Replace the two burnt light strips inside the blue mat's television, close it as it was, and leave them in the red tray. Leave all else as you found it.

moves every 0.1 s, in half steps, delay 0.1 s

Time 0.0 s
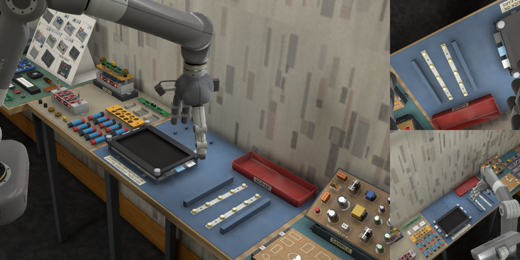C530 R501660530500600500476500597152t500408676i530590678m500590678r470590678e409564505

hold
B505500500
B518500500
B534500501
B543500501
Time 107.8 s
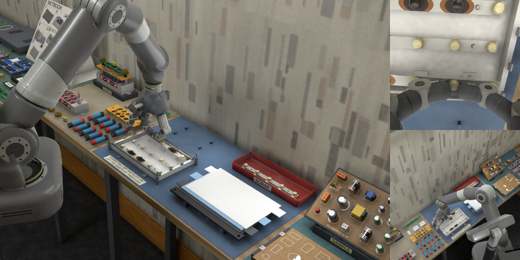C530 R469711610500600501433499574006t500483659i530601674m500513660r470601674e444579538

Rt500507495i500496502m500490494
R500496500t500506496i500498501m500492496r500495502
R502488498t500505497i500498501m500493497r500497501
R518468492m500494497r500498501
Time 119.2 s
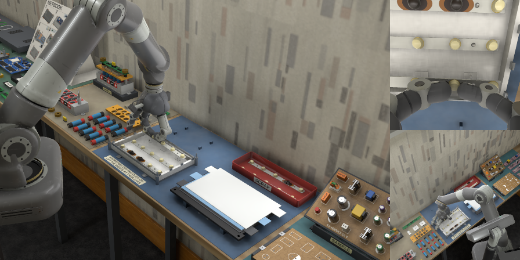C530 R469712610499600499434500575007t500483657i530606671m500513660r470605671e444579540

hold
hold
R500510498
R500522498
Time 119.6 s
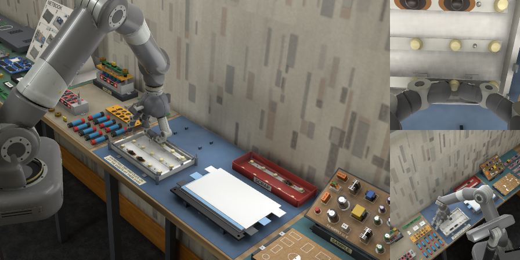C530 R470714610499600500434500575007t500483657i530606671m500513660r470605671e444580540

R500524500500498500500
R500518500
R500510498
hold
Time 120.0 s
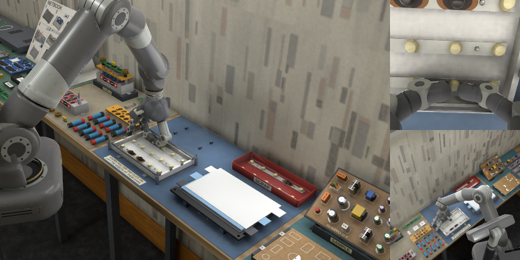C530 R469717610499600500433500575006t500483658i530606671m500513660r470608670e446581541

hold
Rt500501499m500498499r500499501
Rt500501500m500500501r500499500
Rt500498500m500502500r500499500
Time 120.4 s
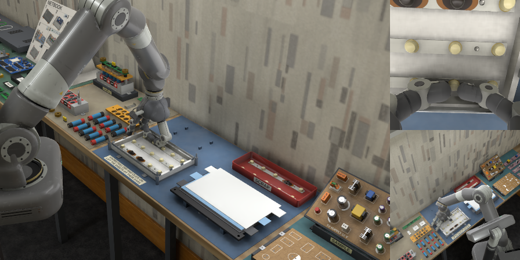C530 R469717610499600500433499575007t500483658i530606671m500513659r470609669e446581541

Rt500497500m500503500r500499501
Rt500496500m500504501
Rm500504501
Rm500505502r500497502
Rm500505502r500497502
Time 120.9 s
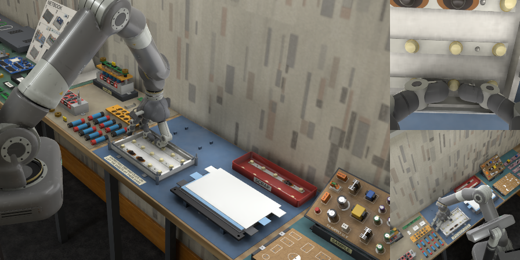C530 R470718610499600500433499575012t500480657i530606671m500515658r470611668e446582541

Rm500505502
Rm500505502r500496502
Rm500506503r500495503
Rt500498501r500494503
Rr500495503
Rr500495503
Rm500506504
R500502498
R500494498m500507504
R496476496t500499500
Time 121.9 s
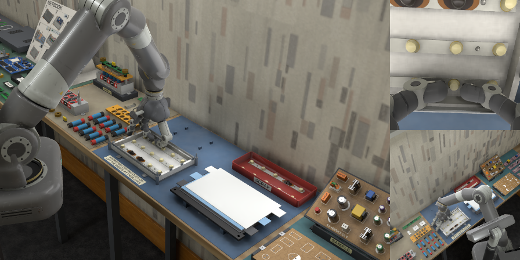C530 R470717610499600500433500575015t500478658i530606671m500517659r470608669e445581541

R488450490t500501500
R474440476i500502499m500499499r500502499
R454452458i500510493m500497498r500512493
R440478448500498500500i500514490m500496498r500515490
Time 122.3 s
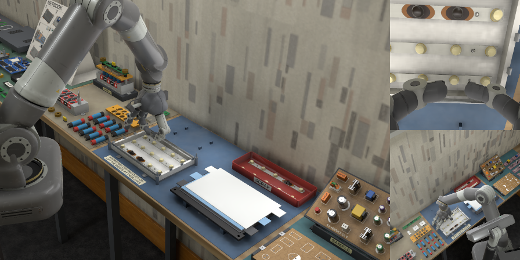C530 R467708607500600500434500575020t500479658i530606670m500522662r470605671e440575537

R436506444i500514490r500513490
R446532452i500510493r500505495
R466552468i500505496r500508493
R484552484i500502498r500509492
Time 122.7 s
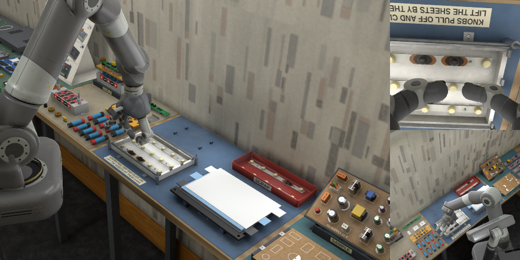C530 R453710595500600500433500574016t500479658i530623658m500519660r470617664e433569532

R494534496i500502498
R498518500i500503497r500504497
R500514500
R500512500
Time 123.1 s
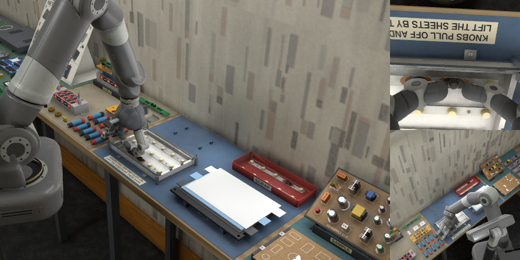C530 R451717594500600500433500574015t500479658i530622659m500518659r470624657e435571534

R500510498m500502502
Rm500503503
hold
Rm500504504
Rt500505500i500503497m500498503
hold
Rt500505500m500498502
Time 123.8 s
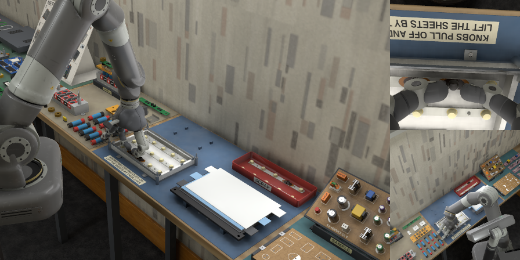C530 R452718594500600500433500574010t500481658i530622660m500515658r470625657e435571534

Rt500499500i500503497m500498502
Rt500500499m500501501
Rt500503498i500501499m500496499r500496504
Rt500507496i500497502m500493497r500493506
Rt500508496i500493505m500491496r500493506
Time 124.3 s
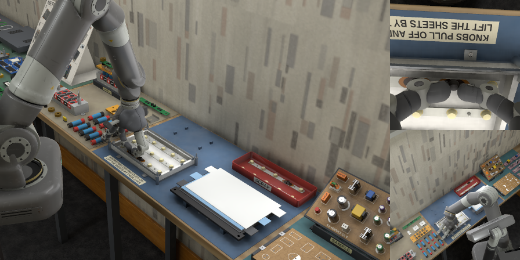C530 R452718594500600500433499574007t500483658i530620661m500513657r470624658e435572534

Ri500493506r500492506
Ri500495504r500492506
R500500498i500496503r500492506
R500488498r500492505
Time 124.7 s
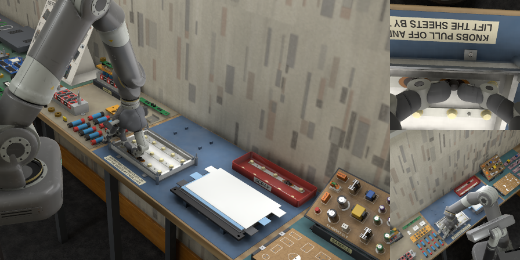C530 R452718594499600500433499574007t500483658i530612668m500513658r470613667e435571534

R500474498i500496502m500490496r500492505
R500468498t500508496i500497502r500492505
R500476500r500492505
Rt500506497i500496503m500493498r500493504
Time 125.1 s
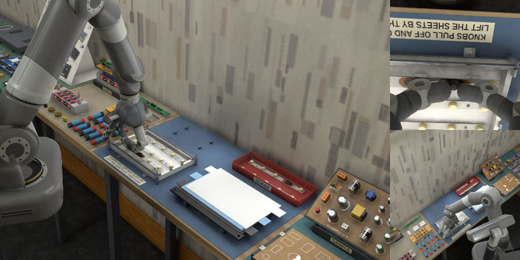C530 R452713594500600500433500574006t500483658i530608670m500513658r470604672e433569532

Rt500504498i500497502m500496499
R500500500i500499500
Ri500502499
R500498500t500503498i500505497m500497498
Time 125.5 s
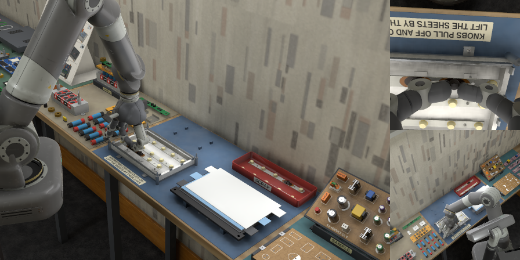C530 R451712594500600500433500574006t500483658i530603673m500513659r470599675e432569531

R500494500t500502498i500508495m500498499r500501499
R510480498i500508495r500504497
R526458494t500502499i500506495r500507496
R552456488i500505496r500508495
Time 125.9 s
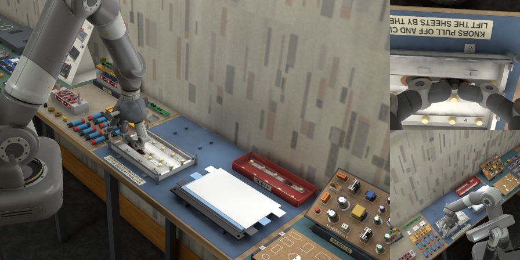C530 R453709594500600500433500574007t500483658i530611668m500513659r470601673e432568530

R578472481i500503498r500507496
R598488479i500498501r500505497
R604496479i500498501
R604498477i500500499m500497499e550526484
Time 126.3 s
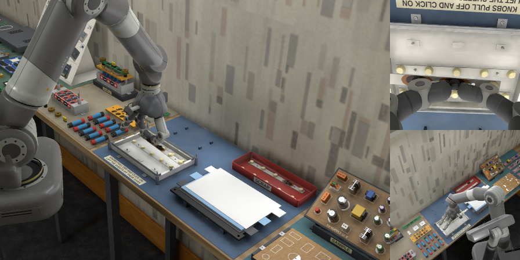C530 R474703589499600500433499574006t500483658i530611667m500513659r470609669e437569524

R604500477i500498501r500499500
R606502477i500495503m500496498r500498501
R604502477t500503498i500494504r500497502
R604500479t500503499m500497499
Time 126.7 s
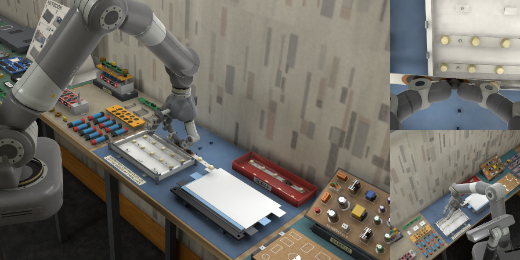C530 R495703585499600500433499574006t500483658i530609668m500513659r470608669e446574522

R604500477t500502499i500499501r500501500
R604500477i500502499r500502499
R604500479
R604500477r500502499
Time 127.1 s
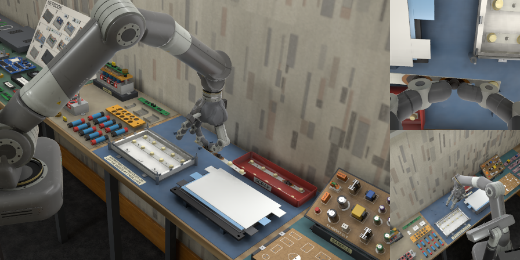C530 R521703580499600500433499574006t500483659i530608669m500513659r470608669e459585521

R606500477
R604500477
R602502479i500501499r500501499
R592510481500502498500m500497498
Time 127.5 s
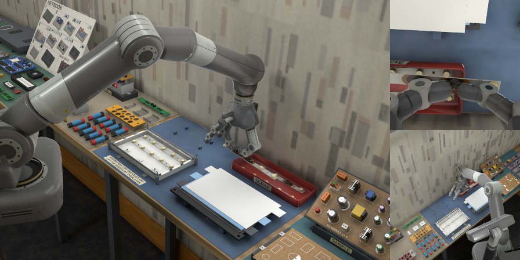C530 R541703575499600500433499574006t500483659i530609669m500513659r470610668e467595521

R574520484t500503499i500499500m500496498r500500499
R548526490i500498501r500497501
R520528498i500497502r500496502
R504520500t500503498r500497502
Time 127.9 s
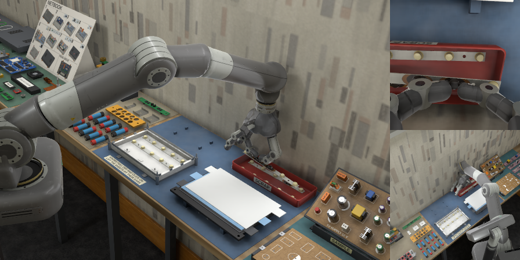C530 R555708572499600500434499575006t500484659i530607669m500513659r470608669e475610524

Rt500502498i500500501m500497498r500499501
R500500500i500502499r500501500
Rt500502499r500502499
Ri500502498r500502499
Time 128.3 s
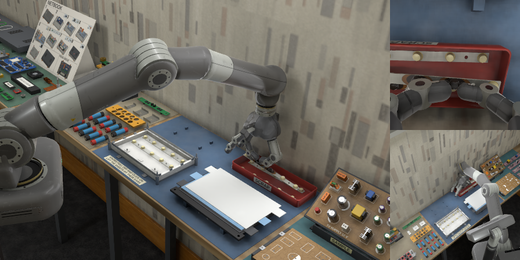C530 R555709572500600500434500575006t500483659i530608670m500513659r470608669e475610524

R500508500
R500522500
R498534500500498500500
R500536500
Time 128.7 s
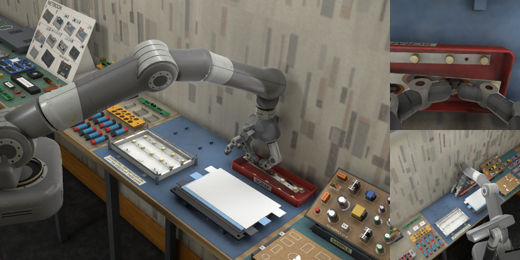C530 R555713572499600500433500575006t500483659i530610668m500513659r470609669e476611524

R500532500r500501499
R500526500
R500516500t500502498m500499500
hold
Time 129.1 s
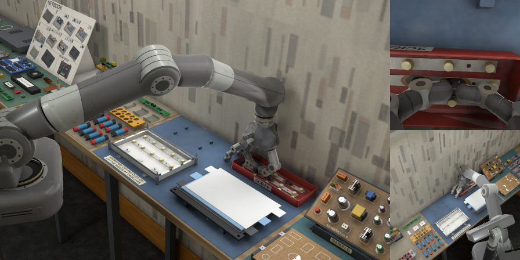C530 R555719572500600500433500574003t500484658i530610668m500511657r470610668e477614525

hold
Rt500502499i500502499m500501502r500502499
Rt500499500i500507495m500504503r500507495
Rt500496500i500512492m500507504r500512491
Rt500495500i500512491m500508504r500512491
Rt500496500i500509493m500509504r500509493
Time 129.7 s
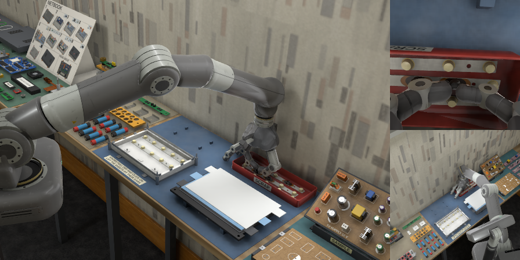C530 R555719572500600500433500574006t500482658i530619662m500512656r470618662e477614524

Rm500509505
Rm500504502
Rm500500501
R498500500
R498492500
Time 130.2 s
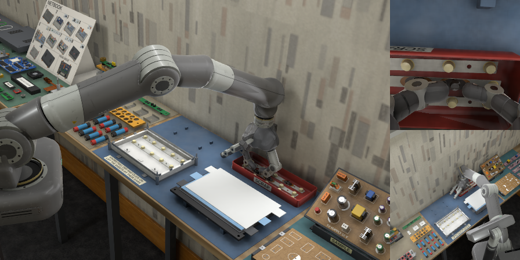C530 R555719572500600500433500574015t500480657i530625657m500519660r470625657e477614525

R500472498t500499501
R498444496m500500499
R494434490
R486448480500498500500
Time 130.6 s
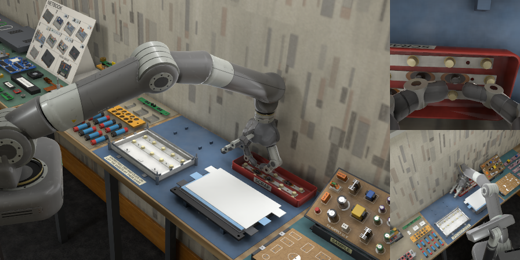C530 R555713572500600500433500574016t500479658i530625657m500519661r470625657e475610524

R484482476
R486522476
R492540484
R496534494
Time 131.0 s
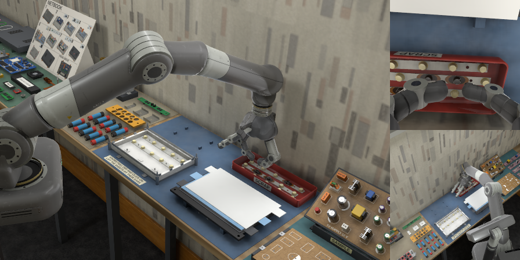C530 R552708567500600500432500574016t500479658i530625657m500519660r470625657e473604520

R498516498
R500504500
hold
R500500500
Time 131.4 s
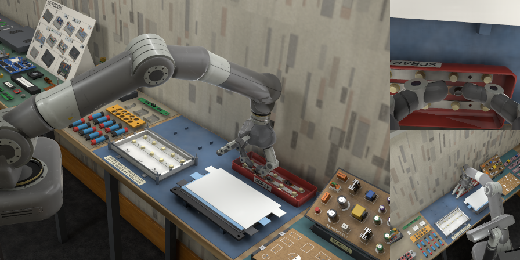C530 R552713567500600500432500574016t500479658i530625657m500519660r470625657e474605520

hold
R500510500
R500530500
R500538500
R500528500
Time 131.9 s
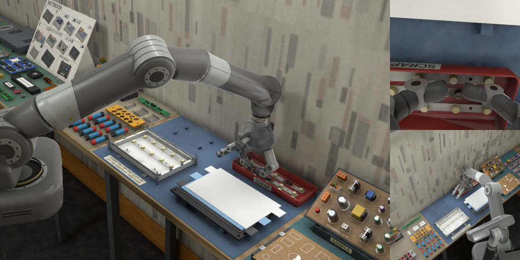C530 R552717567500600500432500574016t500479658i530625657m500519660r470625657e475608520

R500512500
R500508498
hold
Rm500500501
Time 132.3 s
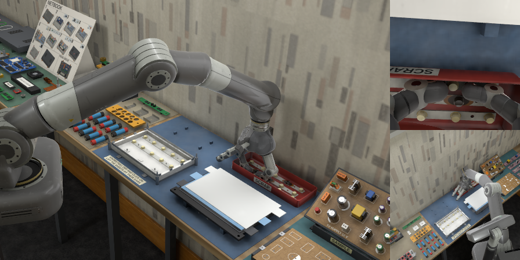C530 R552719567500600500432500574016t500479658i530625657m500519660r470625657e475608520

hold
Rt500505500m500496501
hold
Rm500495500
Rt500499500m500495500
Rm500495500
